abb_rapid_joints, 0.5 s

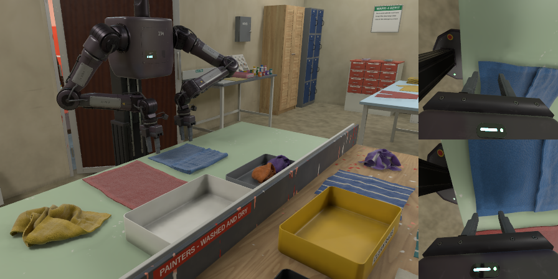R joints -28 29 -48 125 50 -79 95, 216 -119 47, 10 0 -99, 99 -1 10, 45. L joints 54 37 -110 123 -67 -52 81, 212 111 46, 10 0 -100, 99 -1 10, 46. Torso joints 845. Base. Camera 1298 -1048 562, -60 74 -31, 78 63 0
T_ROB_R: MoveAbsJ [-27.7,28.8,-48.5,125.2,50.0,-78.9,95.2], vmax, fine, tool0;
T_ROB_R: g_MoveTo 45.5;
T_ROB_L: MoveAbsJ [54.1,36.9,-110.2,123.0,-66.9,-52.3,80.6], vmax, fine, tool0;
T_ROB_L: g_MoveTo 45.8;
Set_torso [845.0];
Set_base [0.0,0.0,0.0];

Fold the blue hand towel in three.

T_ROB_R: MoveAbsJ [-28.6,27.9,-47.6,124.5,49.5,-79.6,94.6], vmax, fine, tool0;
T_ROB_L: MoveAbsJ [53.5,37.3,-110.4,122.8,-66.0,-51.3,79.6], vmax, fine, tool0;
Set_base [0.0,-0.1,0.0];
